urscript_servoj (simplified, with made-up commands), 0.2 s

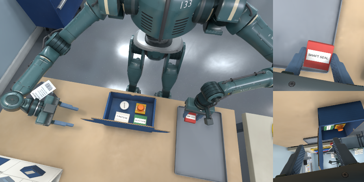R joints 45 47 -28 64 106 -99 89, 505 -315 168, -4 79 -61, -100 -8 -4, 60. L joints 68 59 -89 125 59 -77 66, 387 215 91, 21 -1 -98, -6 -100 -1, 50. Torso joints 416. Base. Camera 599 -21 757, -41 -7 -91, -18 98 1
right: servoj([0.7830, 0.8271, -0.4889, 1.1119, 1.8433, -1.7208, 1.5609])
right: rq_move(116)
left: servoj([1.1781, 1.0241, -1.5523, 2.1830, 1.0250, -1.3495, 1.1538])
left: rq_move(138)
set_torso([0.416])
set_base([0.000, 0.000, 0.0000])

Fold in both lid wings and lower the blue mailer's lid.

right: servoj([0.8974, 0.7400, -0.5373, 0.9266, 1.7978, -1.7665, 1.5479])
left: servoj([1.2408, 0.8957, -1.5086, 2.1722, 1.0922, -1.4619, 1.2402])
left: rq_move(150)
